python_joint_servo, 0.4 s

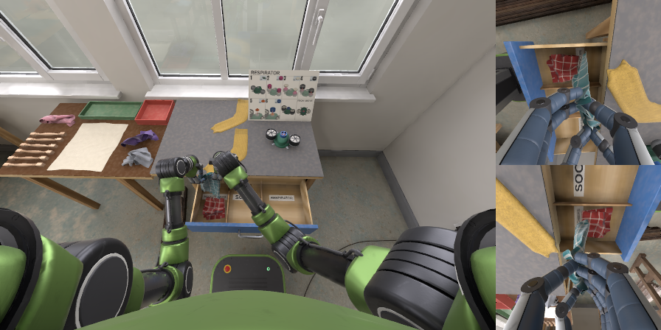R joints -40 14 99 -13 -68 -138, 507 151 883, 3 31 -95, -100 -8 -5, 0, tips 0 -8 144, 12 3 146, -12 4 147. L joints 7 -4 121 16 -75 169, 493 221 874, 4 -13 -99, 99 -14 6, 0, tips 0 10 144, 12 -2 146, -12 -2 146. Torso joints 609. Base. Head 0 57. Camera 103 1 1601, 54 0 -84, 0 -100 0
right.servo_j([-0.705, 0.243, 1.723, -0.230, -1.190, -2.408])
right.gripper.move(0.000)
right.move_thumb(0.000, -0.008, 0.144)
right.move_index(0.012, 0.003, 0.146)
right.move_middle(-0.012, 0.004, 0.147)
left.servo_j([0.114, -0.072, 2.104, 0.277, -1.313, 2.956])
left.gripper.move(0.000)
left.move_thumb(0.000, 0.010, 0.144)
left.move_index(0.012, -0.002, 0.146)
left.move_middle(-0.012, -0.002, 0.146)
torso.move(0.609)
base.move(0.000, 0.000, 0.000)
head.move(0.002, 0.999)

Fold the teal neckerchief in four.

right.servo_j([-0.686, 0.248, 1.708, -0.212, -1.173, -2.420])
right.move_thumb(0.000, 0.003, 0.139)
right.move_index(0.012, -0.004, 0.142)
right.move_middle(-0.012, -0.006, 0.142)
left.servo_j([0.097, -0.050, 2.078, 0.257, -1.315, 2.970])
left.move_thumb(0.000, -0.014, 0.131)
left.move_index(0.012, 0.016, 0.135)
left.move_middle(-0.012, 0.016, 0.135)
